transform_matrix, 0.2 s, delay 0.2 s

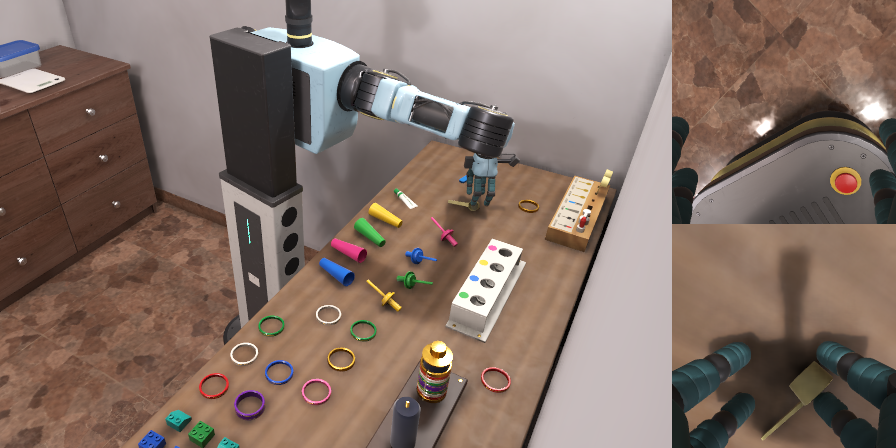R 341 -401 816, 0 1 -100, -74 -68 0, 39, tips 19 -28 131, 19 28 131, -19 27 131, -19 -27 131. L 144 252 429, -8 23 -97, 82 -54 -19, 112, tips 19 66 131, 19 -66 131, -19 -66 131, -19 66 131. Base. Camera -891 -974 1665, 60 54 -59, 67 -74 0
right matrix: 0.676 -0.737 -0.002 0.341 -0.737 -0.676 0.005 -0.401 -0.005 -0.002 -1.000 0.816; gripper: 0.039; thumb: 0.019 -0.028 0.131; index: 0.019 0.028 0.131; middle: -0.019 0.027 0.131; ring: -0.019 -0.027 0.131
left matrix: 0.563 0.823 -0.077 0.144 0.814 -0.535 0.227 0.252 0.145 -0.190 -0.971 0.429; gripper: 0.112; thumb: 0.019 0.066 0.131; index: 0.019 -0.066 0.131; middle: -0.019 -0.066 0.131; ring: -0.019 0.066 0.131
base: 0.000 0.000 0.000

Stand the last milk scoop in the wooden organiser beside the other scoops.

right matrix: 0.676 -0.737 -0.001 0.354 -0.737 -0.676 0.004 -0.400 -0.004 -0.002 -1.000 0.825; ring: -0.019 -0.028 0.131
left matrix: 0.563 0.823 -0.077 0.144 0.814 -0.535 0.226 0.252 0.145 -0.190 -0.971 0.429
